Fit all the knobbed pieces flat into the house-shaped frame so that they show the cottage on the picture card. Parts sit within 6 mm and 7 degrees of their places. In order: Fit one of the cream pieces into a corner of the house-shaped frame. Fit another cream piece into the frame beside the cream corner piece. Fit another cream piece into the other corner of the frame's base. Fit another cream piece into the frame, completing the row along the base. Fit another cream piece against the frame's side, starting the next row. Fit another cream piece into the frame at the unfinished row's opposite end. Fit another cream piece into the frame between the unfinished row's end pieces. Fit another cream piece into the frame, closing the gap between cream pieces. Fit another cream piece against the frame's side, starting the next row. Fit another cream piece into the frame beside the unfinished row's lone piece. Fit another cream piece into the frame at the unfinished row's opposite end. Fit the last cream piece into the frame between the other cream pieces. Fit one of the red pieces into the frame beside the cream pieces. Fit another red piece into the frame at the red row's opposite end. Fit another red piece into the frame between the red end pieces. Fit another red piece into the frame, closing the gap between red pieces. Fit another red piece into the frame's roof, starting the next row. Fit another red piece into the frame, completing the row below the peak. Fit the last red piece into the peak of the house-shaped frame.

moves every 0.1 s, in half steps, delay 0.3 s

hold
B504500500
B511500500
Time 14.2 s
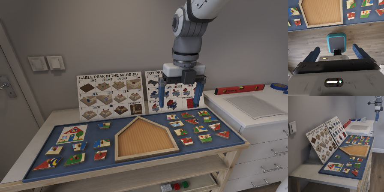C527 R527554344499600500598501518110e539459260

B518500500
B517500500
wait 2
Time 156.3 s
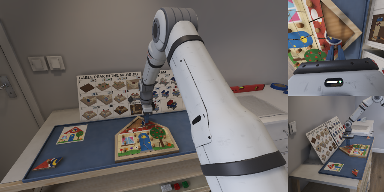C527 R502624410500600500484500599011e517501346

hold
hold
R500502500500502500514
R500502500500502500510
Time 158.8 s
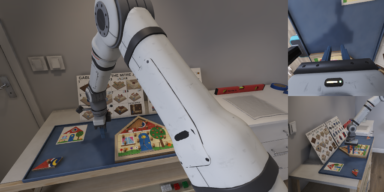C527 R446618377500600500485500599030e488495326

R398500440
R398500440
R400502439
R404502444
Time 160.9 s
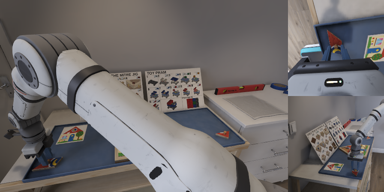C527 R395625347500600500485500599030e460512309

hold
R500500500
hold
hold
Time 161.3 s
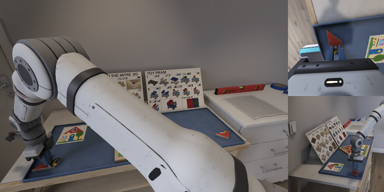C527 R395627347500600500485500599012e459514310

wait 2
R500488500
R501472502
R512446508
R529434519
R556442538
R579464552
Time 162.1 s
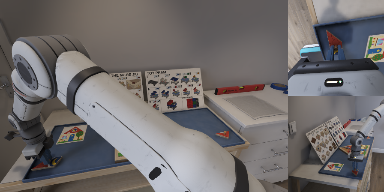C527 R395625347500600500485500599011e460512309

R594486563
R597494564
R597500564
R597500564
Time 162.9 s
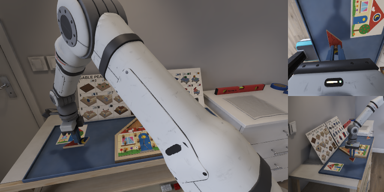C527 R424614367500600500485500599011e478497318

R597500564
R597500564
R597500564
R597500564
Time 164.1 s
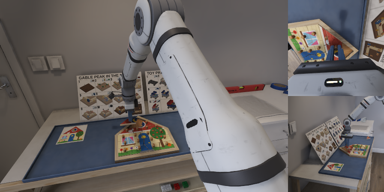C527 R481614404500600500485500599011e507496338

R500510500
hold
R499502498
hold
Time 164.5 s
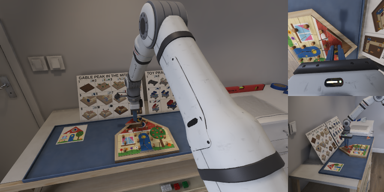C527 R486617407500600500485500599011e509498341

hold
R500512500
R499524498
R499530498
R500526500
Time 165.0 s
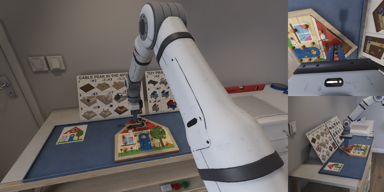C527 R486617407500600500485500599011e509498341

R500518500
R500514500
R500510500
R500508500
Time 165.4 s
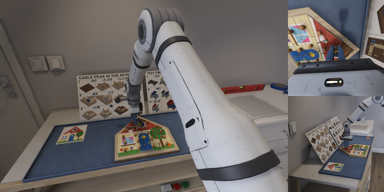C527 R486623407500600500485500599011e508502343

R500504500
R500502500
hold
hold
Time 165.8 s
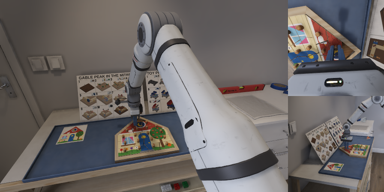C527 R486625407500600500485500599011e508503344

R500502500500500500515
R500502500500500500510
hold
hold
R502492499500500500504
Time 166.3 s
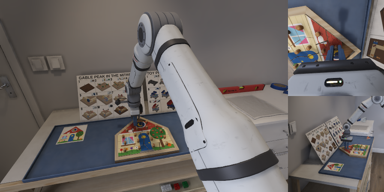C527 R486625407500600500485500599017e508503344

R500480500
R516470498
R541464494
R574470490
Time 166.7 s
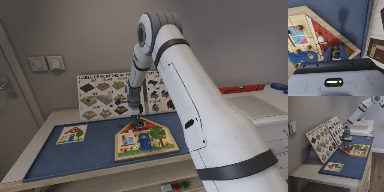C527 R486625407500600500485500599027e508503344

R598480486
R612494483
R616500483
R616500483
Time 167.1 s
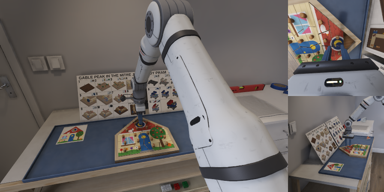C527 R496618406500600500485500599030e513497341

R615498482
R615498482
R616500483
R614500484
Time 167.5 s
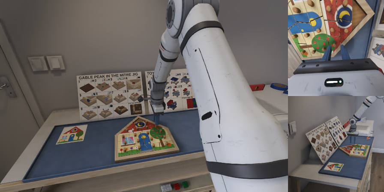C527 R519618402500600500485500599030e525492340

R614500484
R615500482
R616498483
R616498483
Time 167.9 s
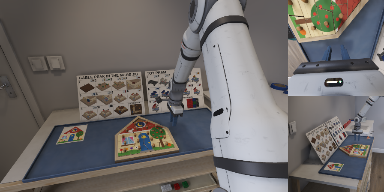C527 R542618399500600500485500599030e538489339

R614500484
R616500483
R616500483
R616500483
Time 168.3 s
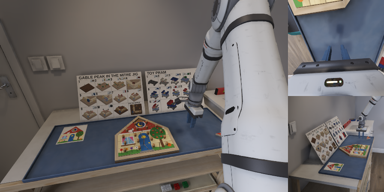C527 R565618395500600501485499599030e550489337

R614500482
R610502484
R602504485
R579510488497500499500
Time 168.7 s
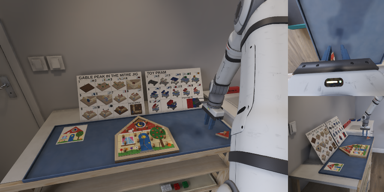C527 R588618392500600500485499599030e563490335

R549512493
R523512497
R510508498
hold
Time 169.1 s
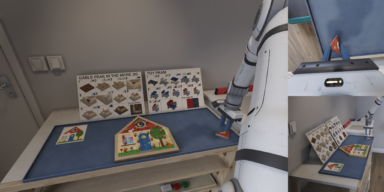C527 R607619389500600500485500599030e574494334

hold
hold
hold
R500510500
R500522500
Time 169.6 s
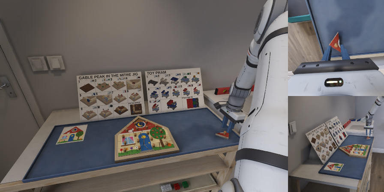C527 R609621388500600500485500599030e576495334

R499530498
R499528498500500500470
R499518498
R500508500
hold
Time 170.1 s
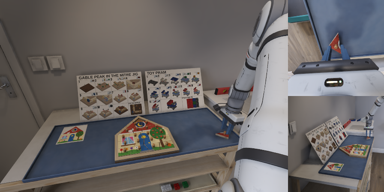C527 R609625388500600499485501599030e577498336

hold
hold
hold
hold
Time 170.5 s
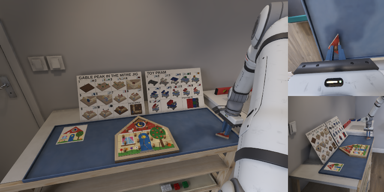C527 R609627388500600499485501599012e577499336

hold
R500488500
R498474501
R486448503500502500500
R469432508500508500500
R438438516502528499500
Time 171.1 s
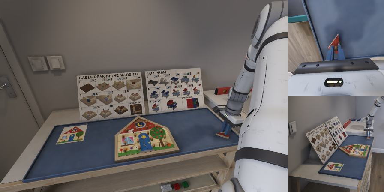C527 R609626388500600500485501599011e577499336

R408462522500550500500
R390484527501572502500
R386494528501586502500
R388500526501592502500
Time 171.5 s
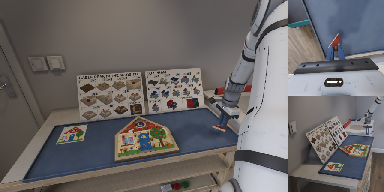C527 R597614391501600500503500600011e568490333

R386500527500594500500
R386500528500594500500
R386498527503594501500
R386500527503594501500
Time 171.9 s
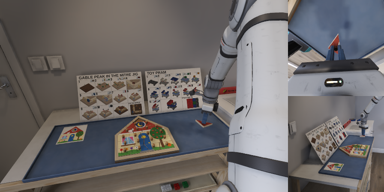C527 R577613396500600500553500585011e559488335

R386500527501594502500
R386500528501594502500
R388500528501594502500
R388500526501594502500
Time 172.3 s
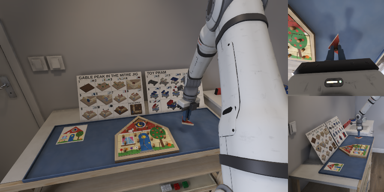C527 R555613402501600500593499536011e547488337

R386500528501594502500
R386500528502594499500
R386500527502594499500
R386500527503594501500
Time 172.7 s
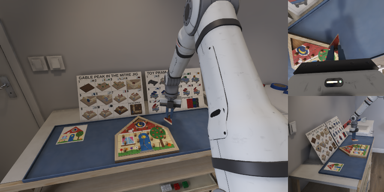C527 R532613407500600500596500472011e535491340

R388500528501594502500
R396502525501588502500
R408504522501578502500
R435508515503556501500
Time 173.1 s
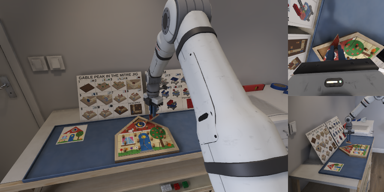C527 R509613413501600500559500420011e523495343

R463512509501536502500
R484514504501518502500
R494514502
R500510500
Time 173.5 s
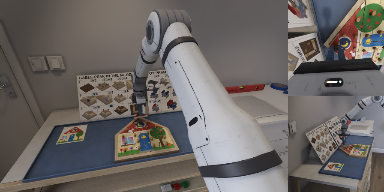C527 R492615417500600500514500401011e513502345

hold
R502502499
hold
hold
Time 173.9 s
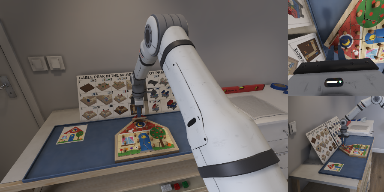C527 R492617418500600500511500401011e512503346

hold
R502512499
R502524499
R502530499
R500526500
R500518500
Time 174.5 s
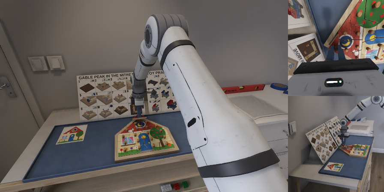C527 R492619418500600500511500401011e512505347

R502514499
R502510499
R499510498
hold
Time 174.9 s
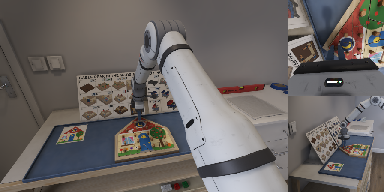C527 R492623418500600500511500401011e512507348

hold
R500502500500500500515
R500502500500500500509
hold
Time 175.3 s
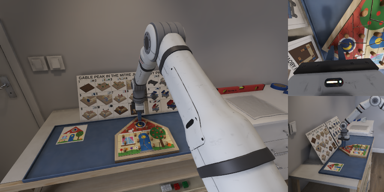C527 R492625418500600500511500401011e512508349

hold
R500496500500500500509
R500486500
R500470500500500500521
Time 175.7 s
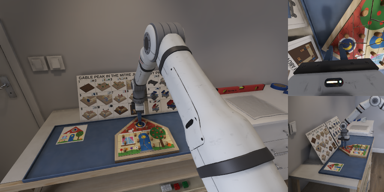C527 R492625418500600500511500401020e512508349

R499442498
R501416497500500500518
R501394493
R503386486500500500516
